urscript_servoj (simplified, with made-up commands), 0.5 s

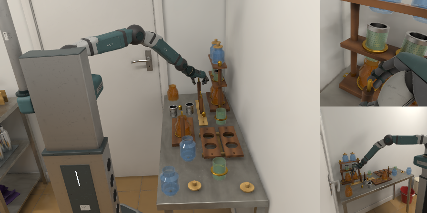R joints 50 78 57 -2 46, 583 -580 146, 53 4 -85, 8 -100 0, 37, tips 15 21 124, 24 73 125, 7 73 125. Torso joints 781. Base. Camera -1188 -505 847, 90 9 -43, 6 -99 -9
servoj([0.8807, 1.3583, 0.9976, -0.0417, 0.7990])
rq_move(156)
set_thumb([0.015, 0.021, 0.124])
set_index([0.024, 0.073, 0.125])
set_middle([0.007, 0.073, 0.125])
set_torso([0.781])
set_base([0.000, 0.000, 0.0000])

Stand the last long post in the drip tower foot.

servoj([0.8808, 1.3803, 0.9785, -0.0471, 0.7992])
rq_move(173)
set_thumb([0.015, 0.026, 0.124])
set_index([0.024, 0.069, 0.125])
set_middle([0.007, 0.068, 0.125])
set_base([0.000, 0.000, 0.0003])
